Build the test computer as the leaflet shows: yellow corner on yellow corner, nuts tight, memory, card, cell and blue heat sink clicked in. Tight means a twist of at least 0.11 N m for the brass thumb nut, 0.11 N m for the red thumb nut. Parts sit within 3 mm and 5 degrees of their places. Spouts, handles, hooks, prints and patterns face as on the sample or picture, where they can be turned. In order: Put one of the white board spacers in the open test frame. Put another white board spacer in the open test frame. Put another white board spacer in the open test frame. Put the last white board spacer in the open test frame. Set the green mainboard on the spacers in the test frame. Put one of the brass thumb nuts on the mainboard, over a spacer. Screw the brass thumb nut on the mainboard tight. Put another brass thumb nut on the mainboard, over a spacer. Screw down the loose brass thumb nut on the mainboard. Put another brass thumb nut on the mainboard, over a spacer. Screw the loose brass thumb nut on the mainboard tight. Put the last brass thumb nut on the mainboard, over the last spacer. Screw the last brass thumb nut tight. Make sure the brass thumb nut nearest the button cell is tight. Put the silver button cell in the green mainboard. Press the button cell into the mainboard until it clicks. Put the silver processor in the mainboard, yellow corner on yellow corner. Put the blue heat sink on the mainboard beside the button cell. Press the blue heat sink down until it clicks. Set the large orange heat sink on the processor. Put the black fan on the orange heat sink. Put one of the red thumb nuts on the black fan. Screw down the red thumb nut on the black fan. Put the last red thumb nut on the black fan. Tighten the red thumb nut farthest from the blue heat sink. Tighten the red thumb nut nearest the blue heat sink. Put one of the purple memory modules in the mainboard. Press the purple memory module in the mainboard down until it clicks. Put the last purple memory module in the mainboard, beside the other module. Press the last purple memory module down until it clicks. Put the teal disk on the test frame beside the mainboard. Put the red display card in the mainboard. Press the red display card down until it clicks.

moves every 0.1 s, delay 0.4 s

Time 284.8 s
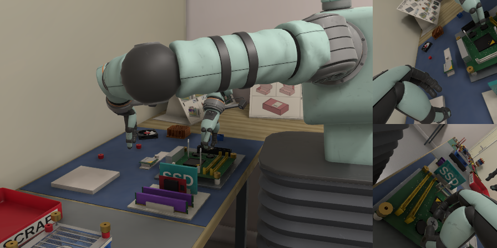C516 R517602531499600498457498410007t515524591i515552592m505536556e567533608 L465579489501600500507500400028t513481605i520440606m506441605e488522398

R501500499502501497500
R500502498503501495500
R500503498502501497500
R501503500
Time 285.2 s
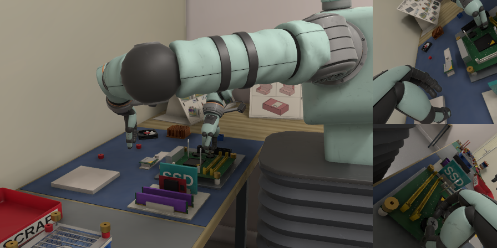C516 R517603531500600499458499409007t515524591i515552592m505536556e567533608 L465579489500600500507500400028t513481605i520440606m506441605e488522398

R501503500
R501502500
hold
R501499499
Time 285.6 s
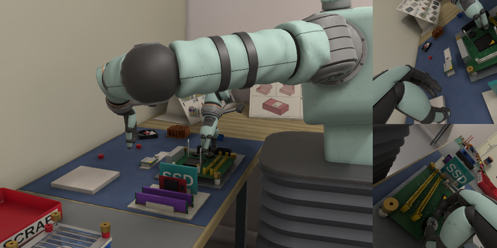C516 R517605531504600501457503410007t515524591i515552592m505536556e565534607 L465579489501600500507500400028t513481605i520440606m506441605e488522398

hold
hold
Ri500497499
Rt500501500i500499500
Rt500499500i500501500
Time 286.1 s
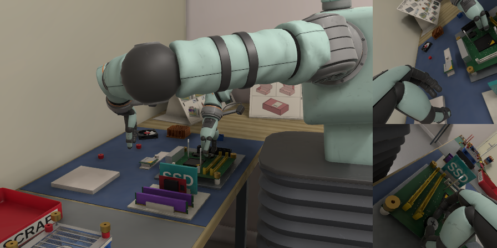C516 R517605531504600502457503410007t515524591i515552592m505536556e565534606 L465579489501600500507500400028t513481605i520440606m506441605e488522398

R501498500t500498500i500501500
Rt500497500i500502500
R501497499t500497500i500503500
R501496499i499505500m500500502
R501495500t499499500m500500504
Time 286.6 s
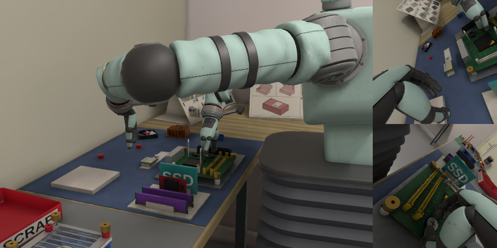C516 R517605531504600502457503410009t515523591i515553592m505536556e565534607 L465579489501600500507500400028t513481605i520440606m506441605e488522398

R501495500m500500504
R501495499m500500504
hold
hold
